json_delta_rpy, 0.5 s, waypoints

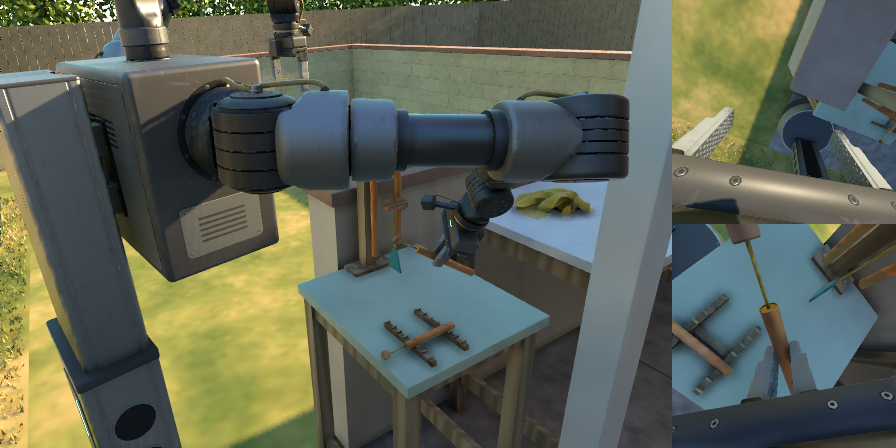R 517 -175 149, 2 53 -85, 63 65 43, 15. L 530 345 471, 0 0 -100, 0 -100 0, 110. Base. Camera -205 -739 631, 57 72 -40, 77 -64 -5

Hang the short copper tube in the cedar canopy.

{"right": {"position": {"x": 78.0, "y": 20.2, "z": 66.0}, "rotation": {"roll": 20.3, "pitch": 26.3, "yaw": -7.1}, "grip": 0.00}, "left": {"position": {"x": 0.1, "y": 0.5, "z": -0.2}}, "base": {"forward": 0.1, "left": 0.0, "turn_left": 0.0}}
